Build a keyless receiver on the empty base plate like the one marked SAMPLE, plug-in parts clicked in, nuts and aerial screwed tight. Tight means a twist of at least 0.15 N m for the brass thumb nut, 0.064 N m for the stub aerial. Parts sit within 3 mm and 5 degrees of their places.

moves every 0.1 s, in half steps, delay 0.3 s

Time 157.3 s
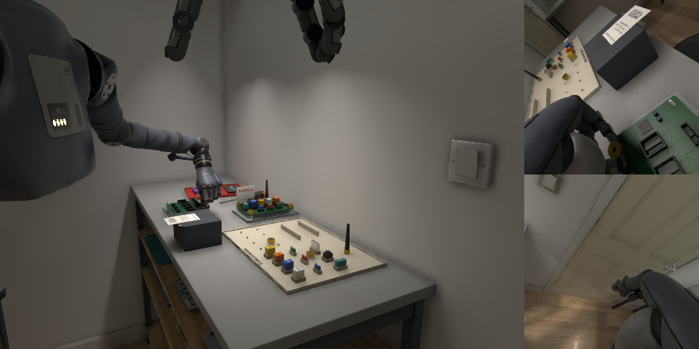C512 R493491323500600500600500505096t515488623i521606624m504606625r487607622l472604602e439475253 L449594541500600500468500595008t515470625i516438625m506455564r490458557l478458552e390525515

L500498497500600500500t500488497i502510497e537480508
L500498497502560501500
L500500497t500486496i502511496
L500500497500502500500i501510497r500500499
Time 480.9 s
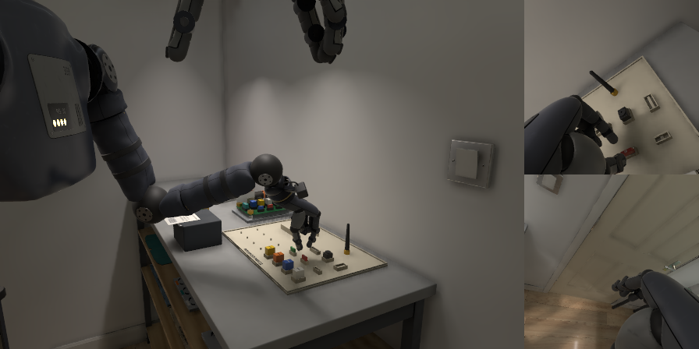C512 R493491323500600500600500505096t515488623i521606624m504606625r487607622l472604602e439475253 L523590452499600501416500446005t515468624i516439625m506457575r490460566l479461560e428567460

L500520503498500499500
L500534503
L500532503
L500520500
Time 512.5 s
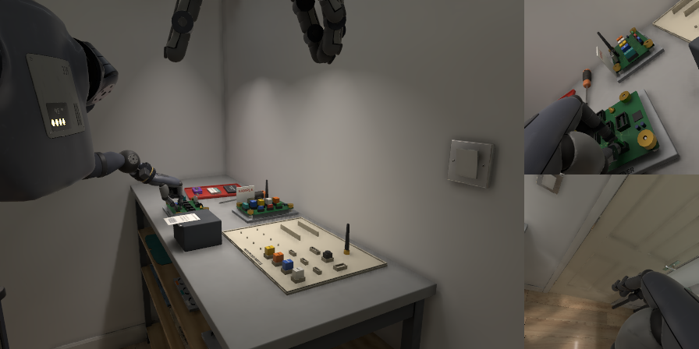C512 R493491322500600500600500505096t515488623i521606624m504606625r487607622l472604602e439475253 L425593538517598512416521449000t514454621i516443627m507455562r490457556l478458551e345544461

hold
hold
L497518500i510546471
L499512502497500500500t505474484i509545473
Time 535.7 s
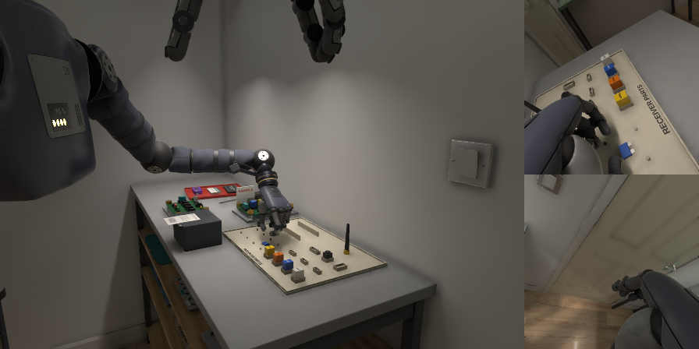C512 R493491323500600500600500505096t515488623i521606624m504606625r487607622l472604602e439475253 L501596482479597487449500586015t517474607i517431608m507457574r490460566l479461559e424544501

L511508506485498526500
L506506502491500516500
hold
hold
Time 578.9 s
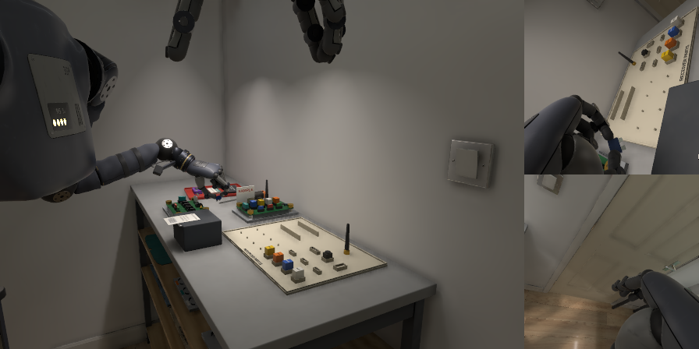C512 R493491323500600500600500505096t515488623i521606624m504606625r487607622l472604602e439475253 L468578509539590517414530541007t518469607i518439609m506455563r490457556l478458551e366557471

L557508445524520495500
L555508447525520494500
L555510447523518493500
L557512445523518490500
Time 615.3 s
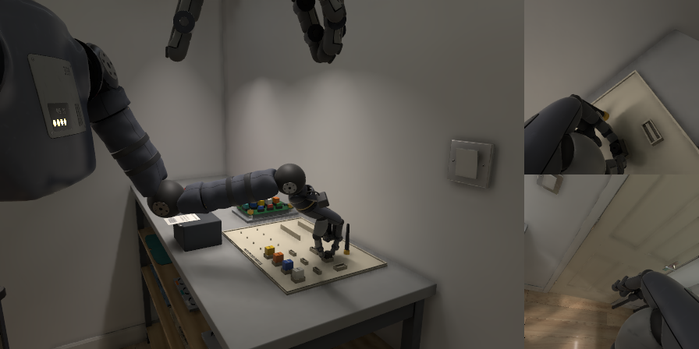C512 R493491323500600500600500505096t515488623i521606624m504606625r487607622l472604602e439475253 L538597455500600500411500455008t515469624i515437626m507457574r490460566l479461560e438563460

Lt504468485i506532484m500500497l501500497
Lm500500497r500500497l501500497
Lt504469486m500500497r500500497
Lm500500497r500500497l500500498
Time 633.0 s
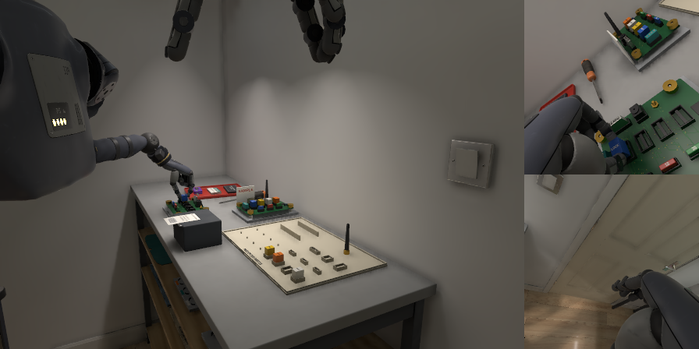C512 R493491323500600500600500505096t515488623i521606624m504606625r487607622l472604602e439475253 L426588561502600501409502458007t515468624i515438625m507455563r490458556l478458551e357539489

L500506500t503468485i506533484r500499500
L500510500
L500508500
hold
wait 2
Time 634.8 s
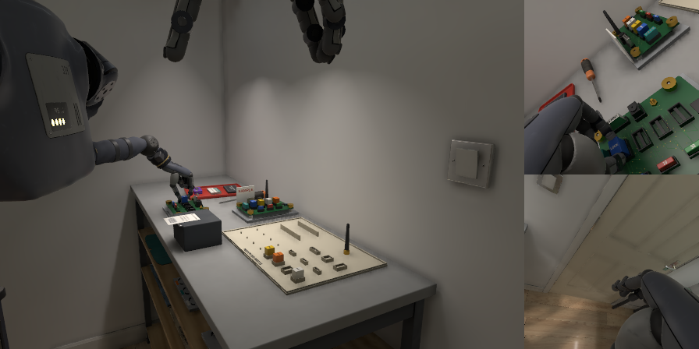C512 R493491322500600500600500505096t515488623i521606624m504606625r487607622l472604602e439475253 L426590561503600502409503458006t515467623i515437625m507455563r490457556l478458551e358540488

hold
hold
L494530498t506460476i510546472
L491532498t506459476i510547471
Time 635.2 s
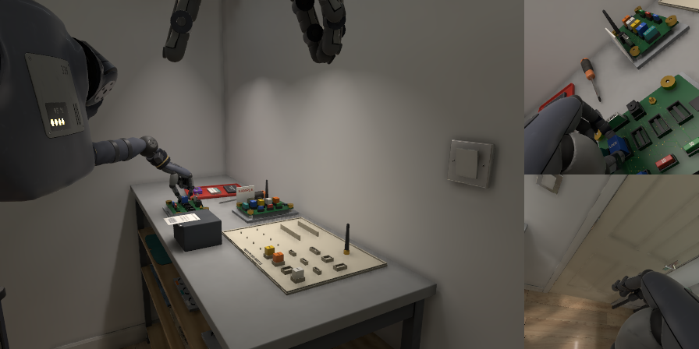C512 R493491322500600500600500505096t515488623i521606624m504606625r487607622l472604602e439475253 L426590561503600502409504458005t515465622i515435625m507455563r490457556l478458551e358540488

L491534498i511548471
L491536498
hold
hold
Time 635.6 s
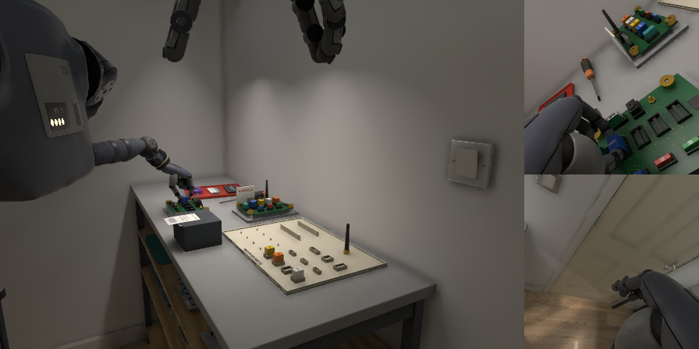C512 R493491322500600500600500505096t515488623i521606624m504606625r487607622l472604602e439475253 L425591561503600502409504458003t515461621i515432625m507455563r490457556l478458551e358540487

hold
L494534501t507463476i512554468
L492536501t507462474i512555466
L490540500i513555466
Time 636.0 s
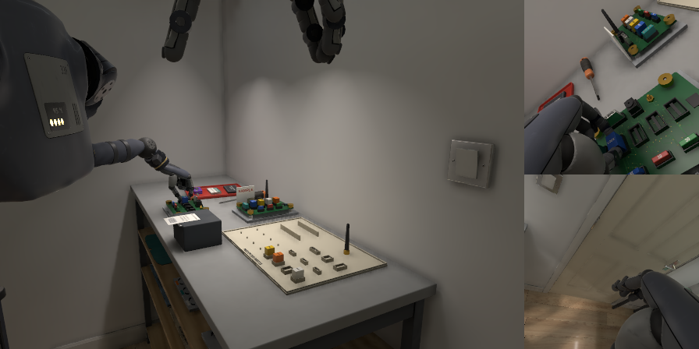C512 R493491321500600500600500505096t515488623i521606624m504606625r487607622l472604602e439475253 L425591561504600503409505459002t515460621i514430625m507455563r490457556l478458551e358541487

L490542500
hold
Lt507467478
hold
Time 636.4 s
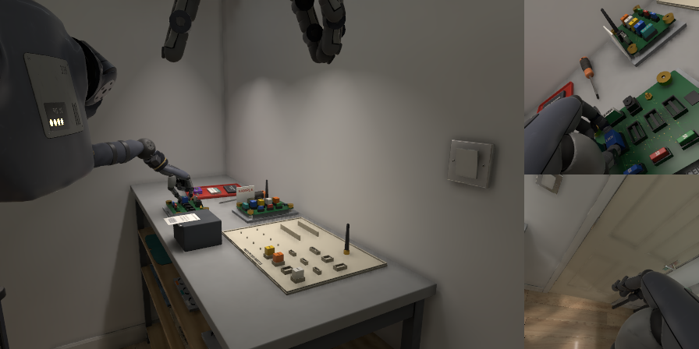C512 R493491321500600501600500505096t515488623i521606624m504606625r487607622l472604602e439475253 L424592560504600503409505459000t515455618i514426624m507455563r490457556l478458551e357541486

hold
L498526503t506471482i512558470
L497518500t506472484i512556473
L497510500t505474485i511555474
L498504499i511554475
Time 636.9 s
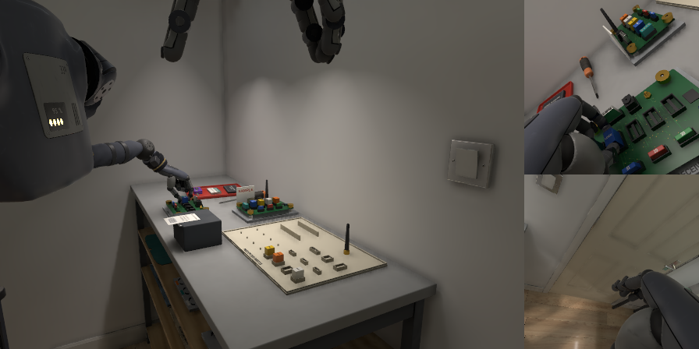C512 R493491321500600501600500505096t515488623i521606624m504606625r487607622l472604602e439475253 L424592560504600503409505459000t515454618i514425624m507455563r490457556l478458551e357541486

L498504499t506475485
L498504499t505475485i510553476
hold
hold
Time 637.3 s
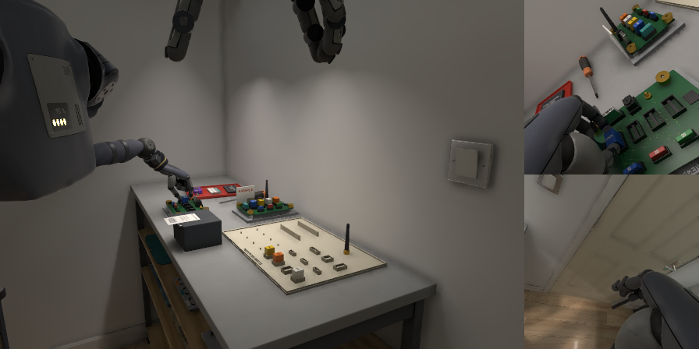C512 R493491323500600500600500505096t515488623i521606624m504606625r487607622l472604602e439475253 L424592560503600502409503459000t515455619i514425624m507455563r490457556l478458551e356541486

L503504500t504481490i508546482m500500499
L506502502t503487495i506540488r500500499
L509500504t502494498i504531493
L510502503t501496499i502518497
L506502502t500494498i500502499
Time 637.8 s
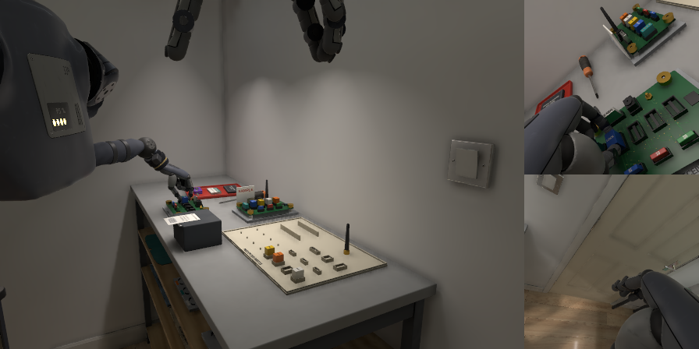C512 R493491323500600500600500505096t515488623i521606624m504606625r487607622l472604602e439475253 L425592560503600501409503458001t515458620i514428625m507455563r490457556l478458551e357540486

Lt500494497i500493499r500500501
Lt500495497i500492499
Lt500495498
L504502501i500499500
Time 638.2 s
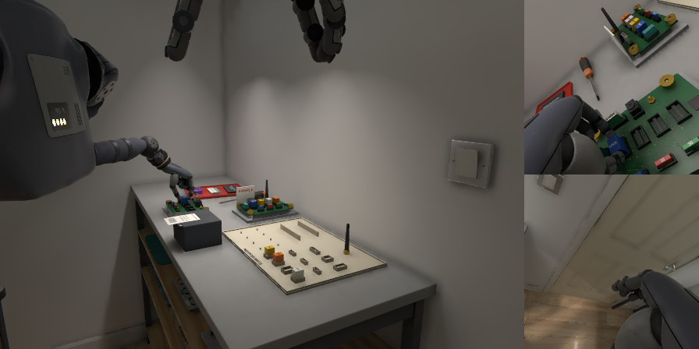C512 R493491323500600500600500505096t515488623i521606624m504606625r487607622l472604602e439475253 L426591561502600501409502458007t515465622i515431625m507455562r490457555l478458550e358540488

Li500503500
Lt500494498i500505500
Lt500493497i500504500
Lt501492497
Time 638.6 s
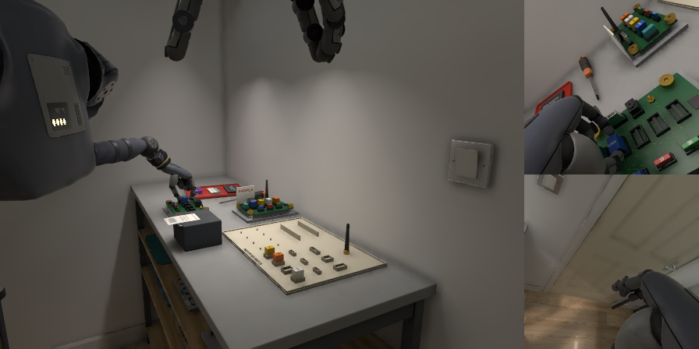C512 R493491323500600500600500505096t515488623i521606624m504606625r487607622l472604602e439475253 L426591561502600501409502458009t515465622i515427625m507455562r490457556l478458551e358540488

Lt501492497
Lt501494497i500498500
L506500502
L508500503i500498500
L508498503
L508492503t501492497
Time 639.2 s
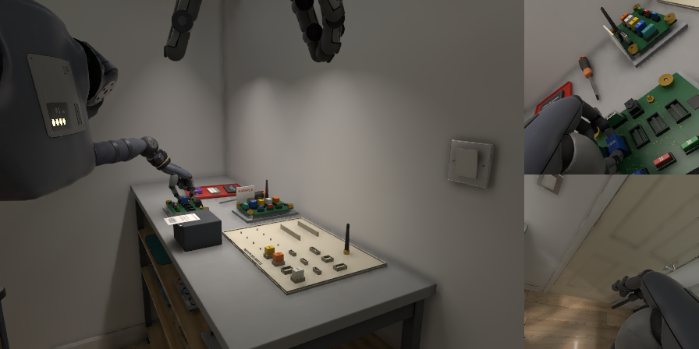C512 R493491323500600500600500505096t515488623i521606624m504606625r487607622l472604602e439475253 L426591561502600501409502458007t515464621i515429625m507455562r490457556l478458551e358540488

L509478502
L514462495t501491496
L529454472t501490496
L539460445t500505502m500501503r500501502l500501501
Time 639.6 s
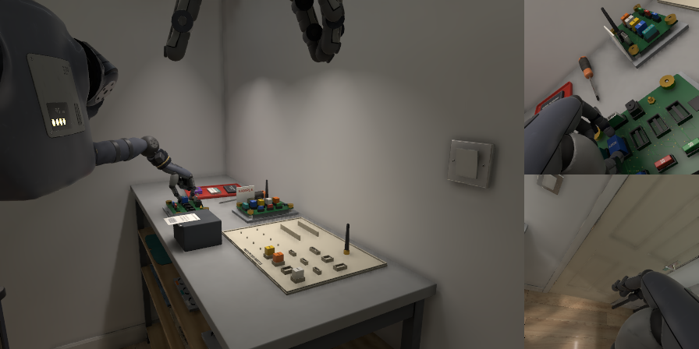C512 R493491323500600500600500505096t515488623i521606624m504606625r487607622l472604602e439475253 L426591561502600501409502458009t515466621i515428625m507455562r490457556l478458551e358540488

L550468427t499516505m500501506r500502504l501502505
L556478419t499518506r500501503l500501504
L560484417499498502500t500513504m500500506r500501507l501502504
L560488417t500507502m500500506r500501505l500501504
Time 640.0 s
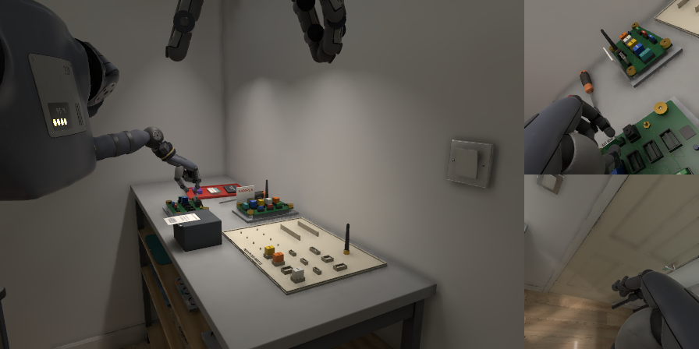C512 R493491323500600500600500505096t515488623i521606624m504606625r487607622l472604602e439475253 L435581551502600501409502458007t515464620i515428625m507456565r490458558l478459552e355539487

L559492419t500504501m500500505r500501505l501501504
L560494417
L560494417m500500502l500500502
L558496416l500500501
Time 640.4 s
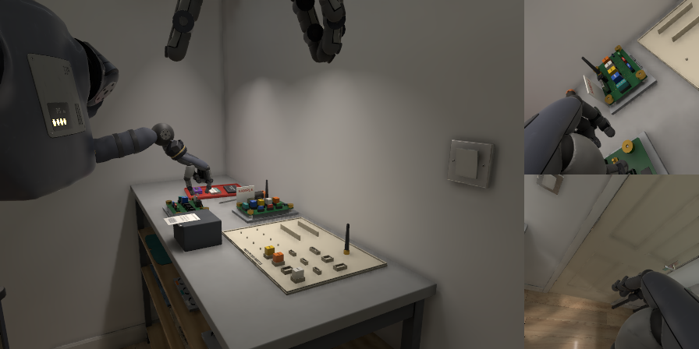C512 R493491323500600500600500505096t515488623i521606624m504606625r487607622l472604602e439475253 L447578535501600501410501457020t515477624i515428625m507456572r490459564l478461557e356541485

L558498416
L560498417499500502500
L559500419
L559502419
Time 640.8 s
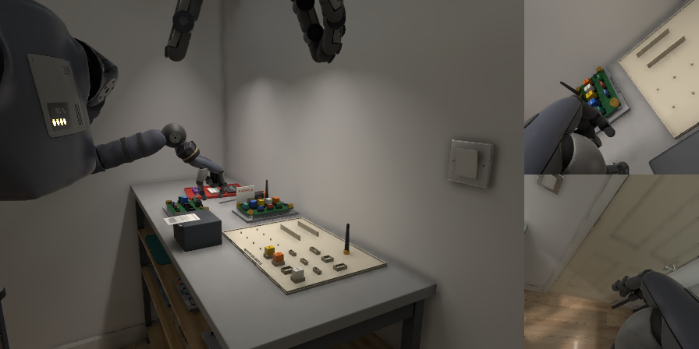C512 R493491323500600500600500505096t515488623i521606624m504606625r487607622l472604602e439475253 L462577514501600501410502457021t515478624i515428625m507456574r490460566l479461560e364548484

L560504417
L560506417
L560508417497498500500
L558510416
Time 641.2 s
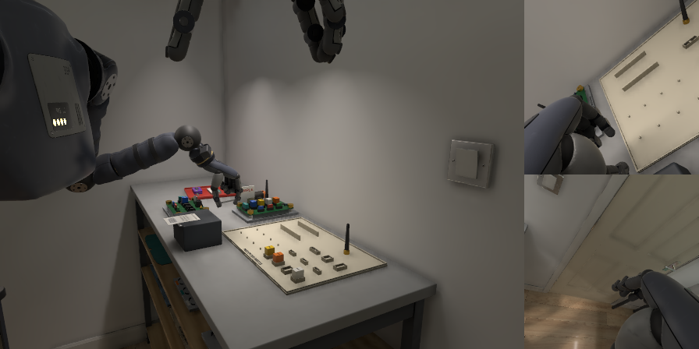C512 R493491323500600500600500505096t515488623i521606624m504606625r487607622l472604602e439475253 L475578496500600501410501457021t515479624i515428625m507456574r490460566l479461560e376555484

L557512418
L559516419500500500500
L558522421
L554528425
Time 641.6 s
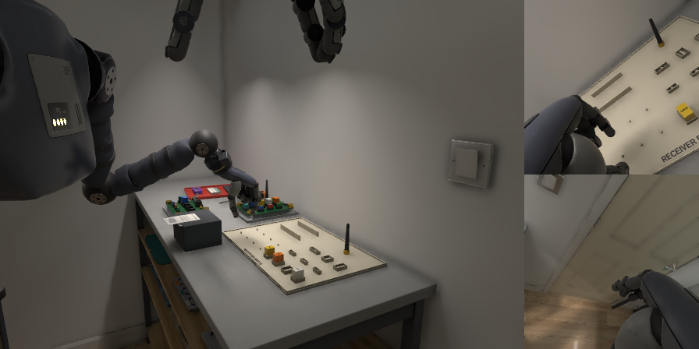C512 R493491323500600500600500505096t515488623i521606624m504606625r487607622l472604602e439475253 L487580480500600500410500456021t515479624i515428625m507456574r490460566l479461560e388560481

L539532445
L524532465
L509520484
hold
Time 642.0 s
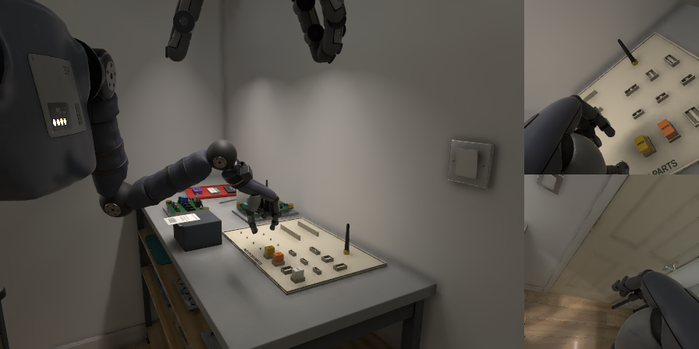C512 R493491323500600500600500505096t515488623i521606624m504606625r487607622l472604602e439475253 L499585464500600500410500456021t515479624i515428625m507456574r490460566l479461560e403566472

hold
hold
L502520501
L502538504500498500500
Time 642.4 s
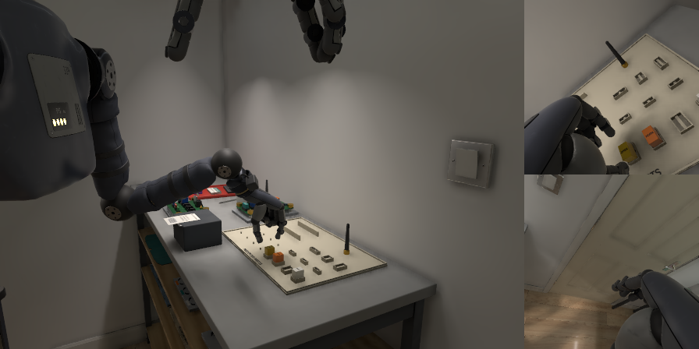C512 R493491323500600500600500505096t515488623i521606624m504606625r487607622l472604602e439475253 L501588461500600500410500456021t515479624i515428625m507456574r490460566l479461560e405568469

L500534503
L500522500
hold
hold
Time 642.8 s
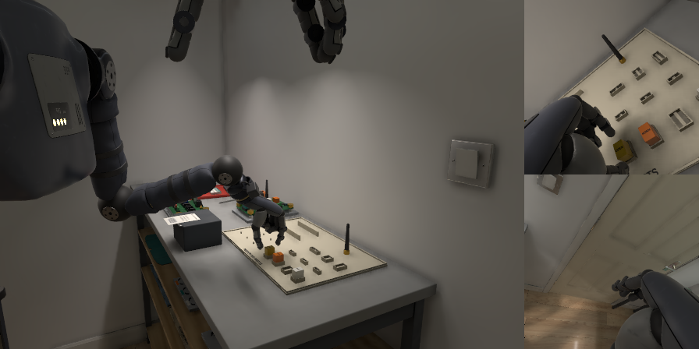C512 R493491323500600500600500505096t515488623i521606624m504606625r487607622l472604602e439475253 L501594461500600500410500455021t515479624i515428625m507456574r490460566l479461560e404568468

L499500502
Lt500495500i500504500
hold
Lt500495500i500504500
Lt500495500i500504500
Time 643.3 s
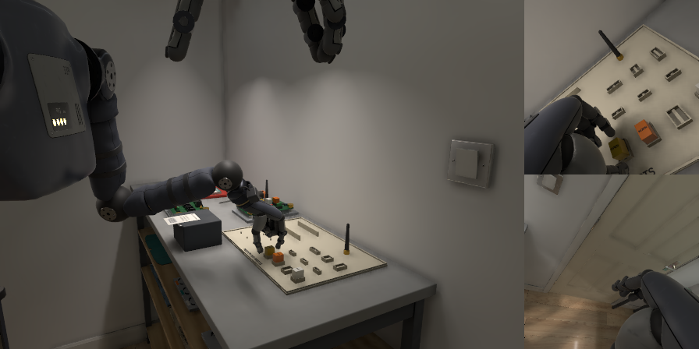C512 R493491323500600500600500505096t515488623i521606624m504606625r487607622l472604602e439475253 L501595461500600500410500455021t515478624i515428625m507456574r490460566l479461560e403568468

Lt500496500i500504500
Lt500496500i500504500
Lt500496500i500504500
Lt500496500i500505500
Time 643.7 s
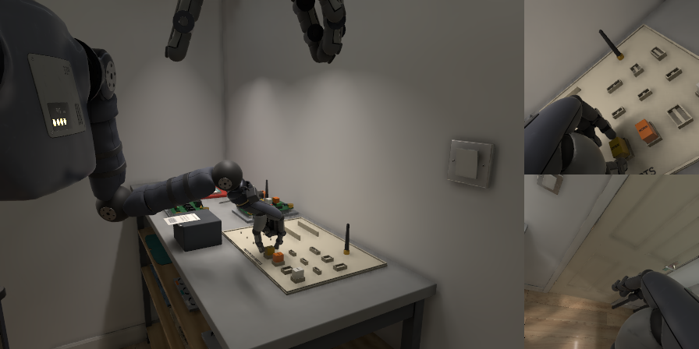C512 R493491323500600500600500505096t515488623i521606624m504606625r487607622l472604602e439475253 L501595461500600500410500455012t515472624i515433625m507456574r490460566l479461560e403568468

Lt501493498i501506498
Lt502481493i503518493m500500497r500500498l500500498
Lt503470487i505529487r500500497l501500497
Lt504468486i506530486m500500497
Li505531486m500500497r500500497l501499497
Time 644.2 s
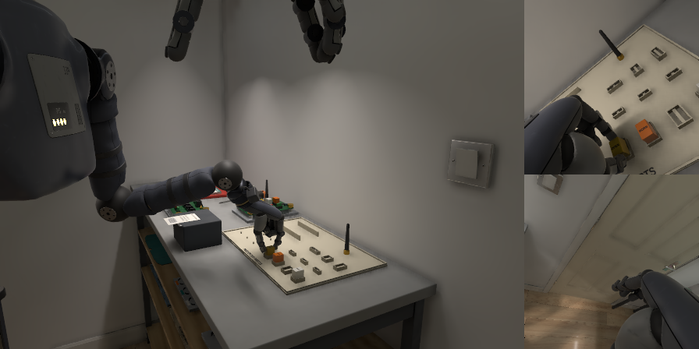C512 R493491323500600500600500505096t515488623i521606624m504606625r487607622l472604602e439475253 L501595461500600500410500455007t515468624i515436625m507456574r490460565l479461559e403568468

L501500498m500500497r500500497
Lt504469486m500500497l500500498
Lm500500497r499500497l500500498
hold
